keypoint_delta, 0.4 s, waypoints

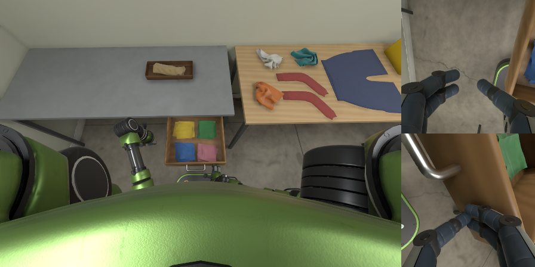R 91 999 143, -2 69 72, 32 -68 66, 0, tips 0 -5 145, 12 4 146, -12 4 146. L -318 809 250, -31 95 0, 95 31 2, 24, tips 0 21 145, 12 -20 146, -12 -20 146. Base. Head 0 69. Camera 1711, 0 93 36, 100 0 0

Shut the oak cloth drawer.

R500501504499502498502495503t500503499i500501500m500498499 L500500500504502501496499501t500500500i500500500m500499500 B500500500 E501500
